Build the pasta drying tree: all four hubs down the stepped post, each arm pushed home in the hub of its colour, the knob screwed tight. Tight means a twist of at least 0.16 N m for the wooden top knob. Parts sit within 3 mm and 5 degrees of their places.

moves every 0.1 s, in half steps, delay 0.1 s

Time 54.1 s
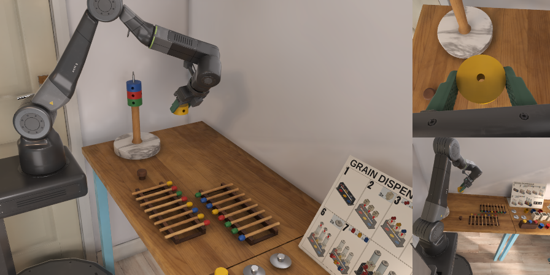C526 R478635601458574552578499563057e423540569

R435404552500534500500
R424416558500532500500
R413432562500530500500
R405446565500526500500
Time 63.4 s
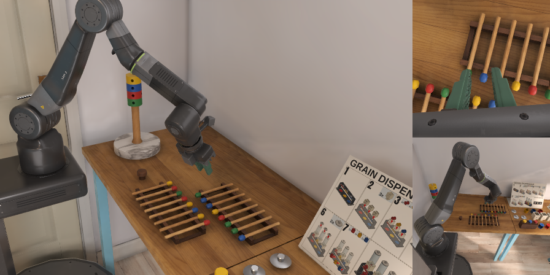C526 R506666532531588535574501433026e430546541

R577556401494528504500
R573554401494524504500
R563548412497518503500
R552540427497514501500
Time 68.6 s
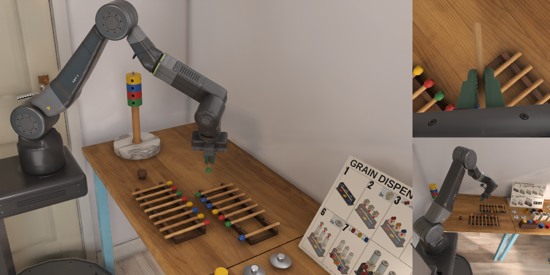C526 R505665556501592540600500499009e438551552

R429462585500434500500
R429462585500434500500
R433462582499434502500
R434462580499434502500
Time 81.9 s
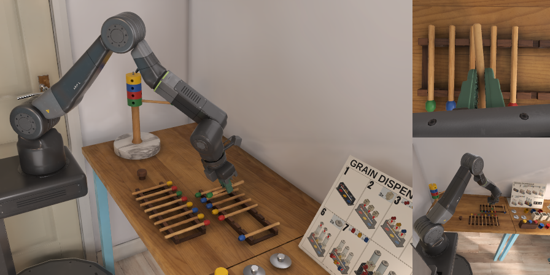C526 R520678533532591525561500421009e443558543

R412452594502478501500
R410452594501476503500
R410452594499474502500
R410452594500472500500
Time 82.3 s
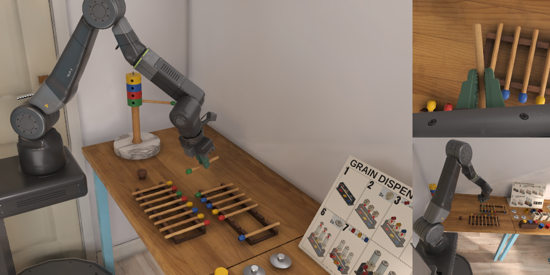C526 R501667553527592529574500433009e429544553

R408452593502468501500
R409452591501464503500
R409450591499462502500
R408450588500458500500
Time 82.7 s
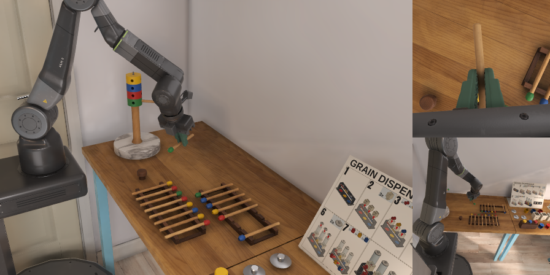C526 R482657573519592535588500452009e412534561

R408452588502456501500
R410452589502458501500
R413454588502462501500
R421458579502468501500
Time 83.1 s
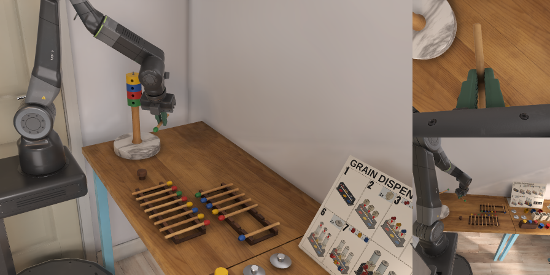C526 R462647592508592539598499481009e394527566

R437464568502476501500
R457476549501484503500
R474484530502490501500
R488492512
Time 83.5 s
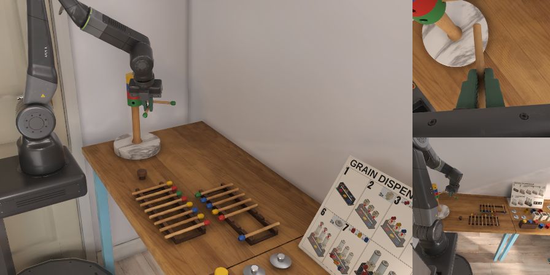C526 R450641604501592540600500497009e382524567

hold
R500500500
hold
hold
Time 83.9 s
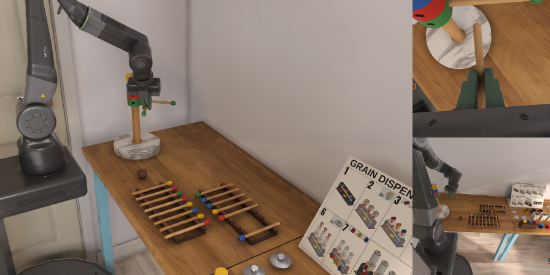C526 R449640605501591541600500498009e381524566

hold
R500500500
R503500499
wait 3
R488502501
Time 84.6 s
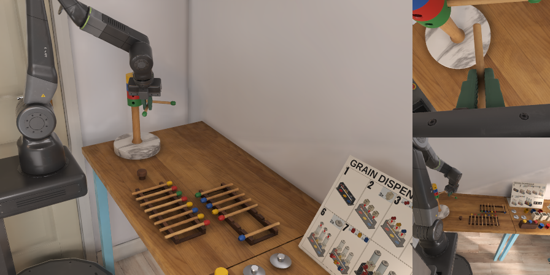C526 R450640605501591541600500498009e381524566

R477506503
R461510504500502500500
R446514504
R439516504500502500500
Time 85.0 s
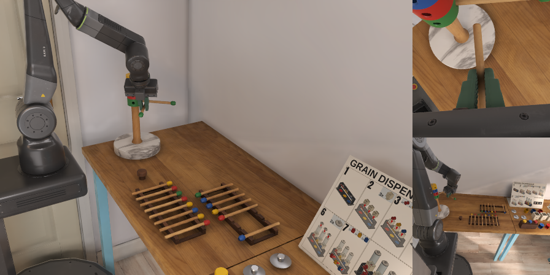C526 R445642606501591541600500497009e379524566

R443516505500502500500
R456512505
R472508503499502502500
R489504504
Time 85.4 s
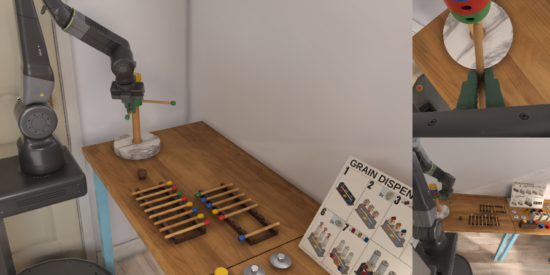C526 R434645607502591541600500496009e372523563

R499500508500500500500
R500500511
R500500511
R501500512
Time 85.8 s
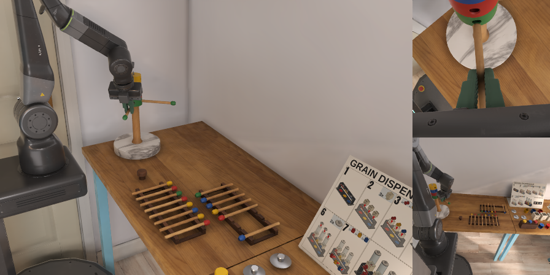C526 R432646608502591540600500495009e372523563

R501498512
hold
R499500502
hold
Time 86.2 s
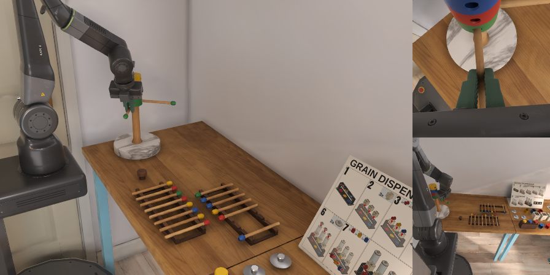C526 R432646610502591540600500495009e372523564

hold
R499500502
R499500506
R500500509
R500500511
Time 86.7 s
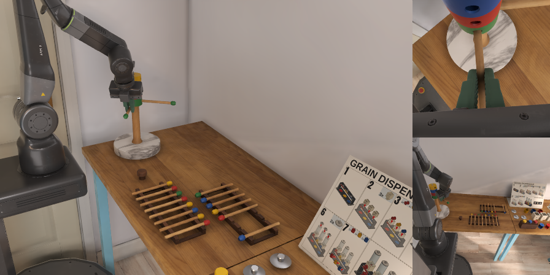C526 R432646611502591540600500495009e372523564

R500500509
R500498509
R499498506
hold
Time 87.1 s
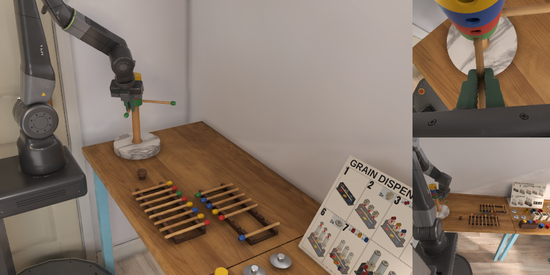C526 R433646613502592540600500495009e373523565

hold
R499500502500500500517
hold
hold
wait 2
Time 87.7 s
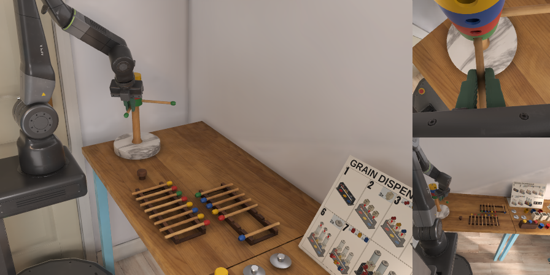C526 R432645613502592540600500495021e373523565

hold
R500500500
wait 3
R498488495
R499476487
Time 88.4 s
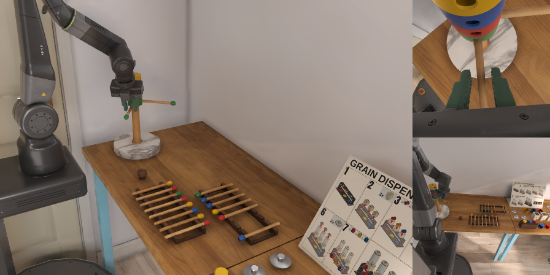C526 R432645613502592540600500495026e373523565

R509464469500502500500
R525458454500508500500
R547464433500516500500
R567476418500524500500
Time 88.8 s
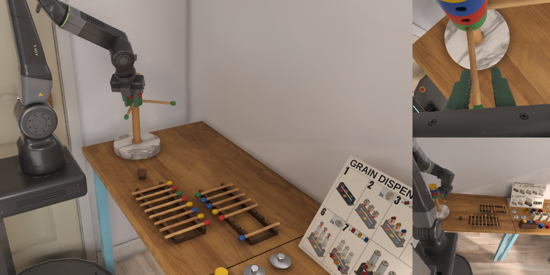C526 R436638606503591540600500491026e368523561

R583494412500530500500
R588510410500534500500
R591530414500538500500
R590546422499540497500
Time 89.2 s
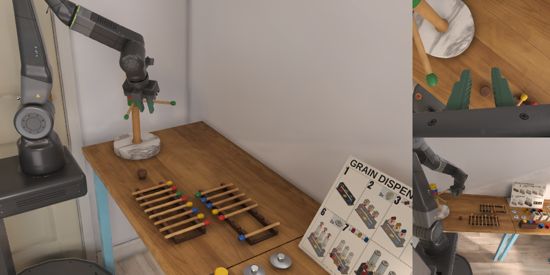C526 R454637587512591539595501469026e373523561

R586564429499540497500
R579574435498540499500
R577584440498538499500
R575590446498536499500
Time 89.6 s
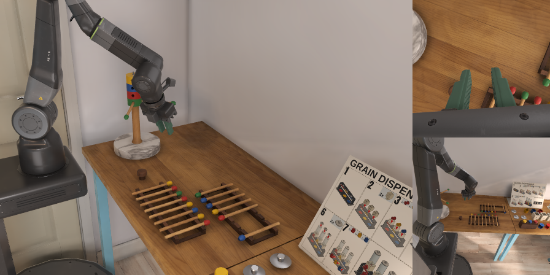C526 R472651571523591534582500443026e394527562

R575592446500536500500
R574590443500534500500
R575584439498530499500
R574578437498526499500
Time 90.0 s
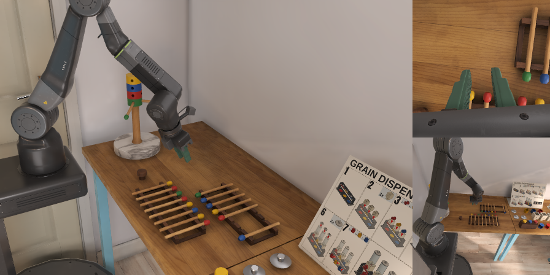C526 R488670559530591527565501424026e418537559

R565564442498522499500
R553548449498518499500
R538530464499512497500
R523518477499508497500
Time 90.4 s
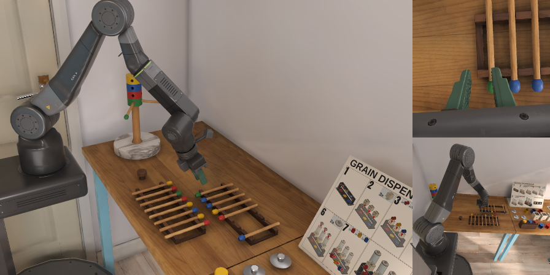C526 R502683547534592522553500415026e435549553

R509508491
hold
hold
hold
hold
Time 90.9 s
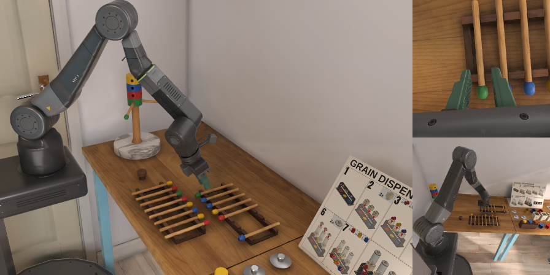C526 R504685545535591521551500414026e438551552

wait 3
R509504509
R522512519
R536530527
R543542530500500500500
R533540524
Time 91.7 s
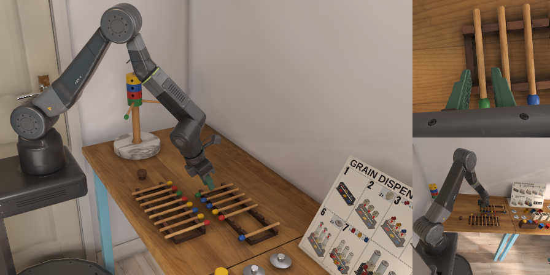C526 R509688548535591521551500414026e442555554

R518526514
R506510505
hold
hold
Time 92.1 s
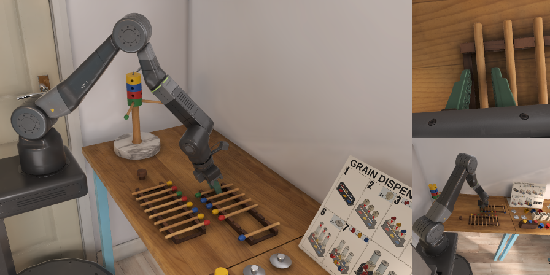C526 R514695552535591521551500414026e447561556

hold
R497498501500500500474
hold
hold
hold
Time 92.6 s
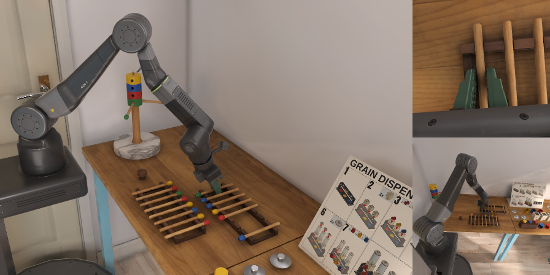C526 R514695552535591521551500414009e447561556

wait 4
R498486499
R497470501
R490446507
R482424516500502500500
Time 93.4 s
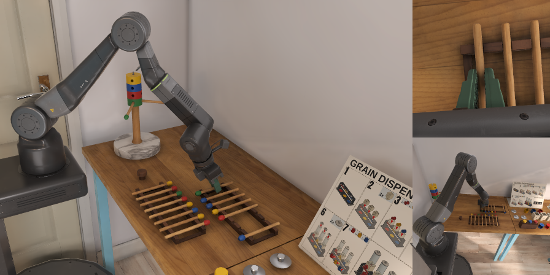C526 R514692552535591521551500414009e446559556

R461410533500506500500
R442406551500508500500
R428410562500510500500
R423418564499510502500
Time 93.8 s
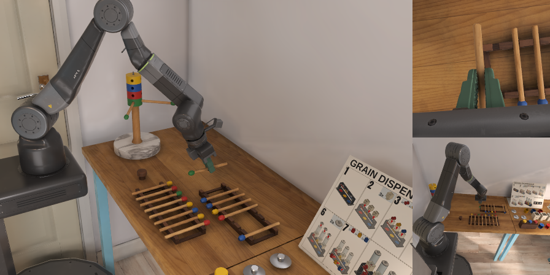C526 R507674558536591519548500412009e431546561

R419424565499512502500
R414426565500512500500
R412428566502514501500
R410432565502514501500
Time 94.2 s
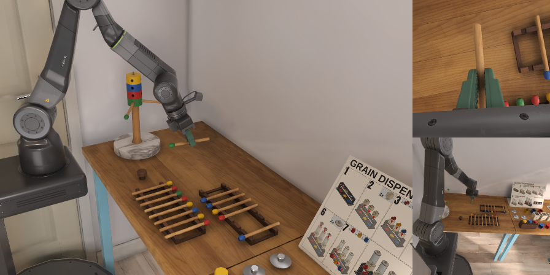C526 R490657572537592515540499408009e408532568

R406436563500514500500
R402438562500514500500
R401442561502516501500
R401446561502516501500
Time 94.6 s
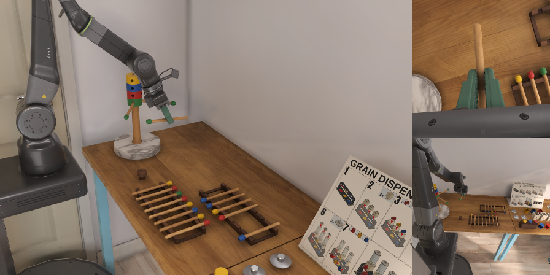C526 R470643586539592511530499405009e382525567

R398452557502516501500
R396458557502518501500
R398468551501516503500
R402480548501516503500
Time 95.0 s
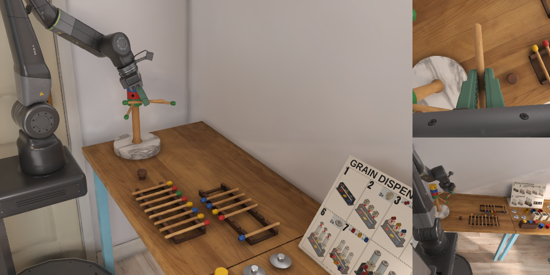C526 R448632599541591507518499402009e362523556

R405492545501516503500
R407502542501514503500
R409518538501514503500
R411532537501514503500
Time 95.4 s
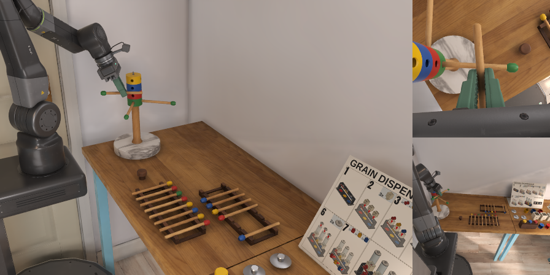C526 R427629608541591502507500400009e359524546

R419542534501512503500
R433544527499512502500
R452536518499508502500
R470524513501504503500
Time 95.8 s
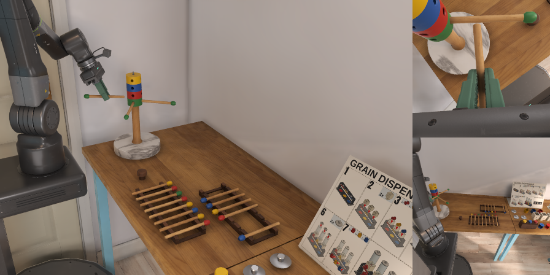C526 R410637615541591499498500400009e364523551

R486514507
hold
hold
hold
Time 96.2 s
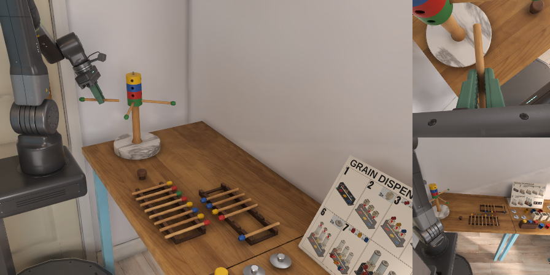C526 R406640617541591499496500400009e365523555

hold
hold
R503502499
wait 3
R502504514
